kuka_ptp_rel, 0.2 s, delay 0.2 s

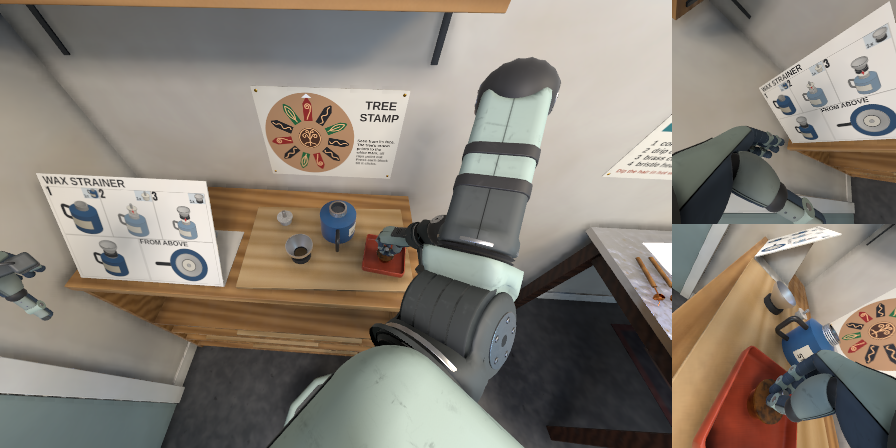R joints 146 49 -65 135 -55 10 -99, 267 -406 61, 6 -4 -100, 97 26 4, 1, tips 13 33 104, 17 43 105, 2 49 105, -10 41 102. L joints 135 36 64 107 68 -1 -21, 532 174 298, 0 0 -100, -100 0 0, 81, tips 13 10 103, 18 -89 104, 3 -89 105, -11 -90 102. Torso joints 794. Base. Head -44 52. Camera 107 -53 660, 44 -42 -79, -69 -72 0

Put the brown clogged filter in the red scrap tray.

R: PTP_REL {A1 -0.13, A2 -0.27, A3 -0.16, A4 -0.88, A5 -0.10, A6 -2.04, A7 -0.56}
R: GRIP(3.9)
R: SET_thumb({thumb_x 0.2, thumb_y -1.0, thumb_z 0.0})
R: SET_middle({middle_x 0.3, middle_y 1.0, middle_z 0.2})
R: SET_ring({ring_x 0.0, ring_y 1.2, ring_z 0.0})
